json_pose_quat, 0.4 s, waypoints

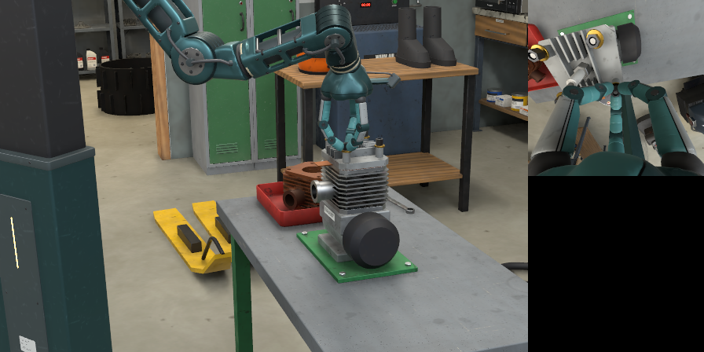R 296 -431 257, 0 0 -100, -99 -15 0, 9, tips 0 -13 151, 10 6 150, -11 6 152. Base. Camera -1030 -1163 664, 78 55 -30, 57 -82 -3
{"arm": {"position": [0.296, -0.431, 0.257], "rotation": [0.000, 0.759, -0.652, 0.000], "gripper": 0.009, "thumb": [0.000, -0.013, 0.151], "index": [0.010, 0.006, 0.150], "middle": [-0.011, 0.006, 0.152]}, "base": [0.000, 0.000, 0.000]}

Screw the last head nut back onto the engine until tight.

{"arm": {"position": [0.297, -0.431, 0.257], "rotation": [0.001, 0.419, -0.908, 0.000], "gripper": 0.000, "thumb": [0.000, -0.013, 0.150], "index": [0.010, 0.005, 0.149], "middle": [-0.010, 0.005, 0.151]}}
